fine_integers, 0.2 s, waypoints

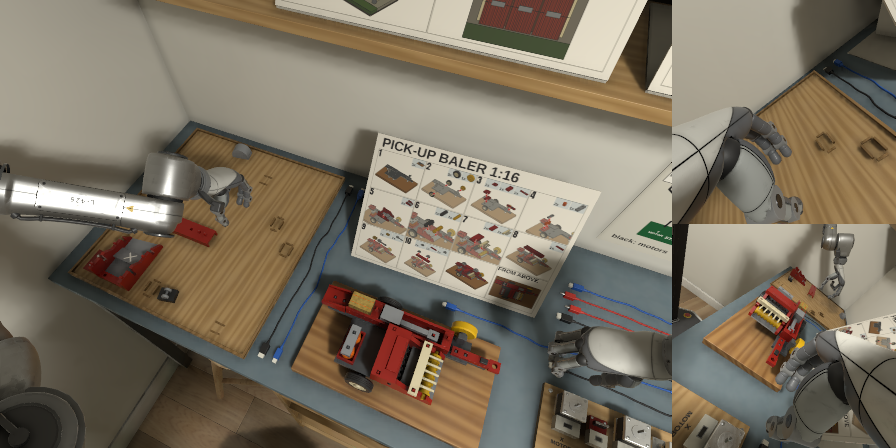R 633 -249 148, 0 1 -100, -23 97 1, 40, tips 14 23 134, 25 79 135, 6 79 135, -11 79 131. L 534 475 106, -9 -2 -100, -97 -23 9, 50, tips 13 -18 134, 26 -84 135, 7 -84 135, -11 -44 72. Base. Camera 274 -42 852, 42 35 -84, 61 -79 -2
63277,-24909,14825,3667,-31192,-112,3954,1402,2298,13425,2491,7865,13548,624,7878,13501,-1128,7948,13147,53423,47456,10553,24006,-19050,-859,4969,1328,-1806,13364,2574,-8387,13527,677,-8402,13548,-1067,-4367,7159,0,0,0

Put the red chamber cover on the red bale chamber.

63253,-24898,14843,3669,-31196,-99,3974,1413,2284,13362,2478,7873,13488,624,7931,13501,-1127,7954,13144,51016,52774,9447,24050,-18898,-956,4945,1329,-1825,13364,2573,-8403,13528,673,-8464,13544,-1070,-4396,7088,-1,2,0
